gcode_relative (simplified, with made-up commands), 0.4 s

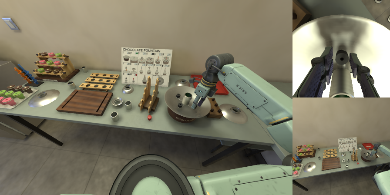R 633 -227 126, 0 0 -100, -73 69 0, 32. Base. Camera 237 10 549, 70 9 -71, 12 -99 0

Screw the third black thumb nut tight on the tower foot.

G91 G1 X-0.1 Y0.4 Z-0.3 A0.0 B0.0 C14.1 S16.6
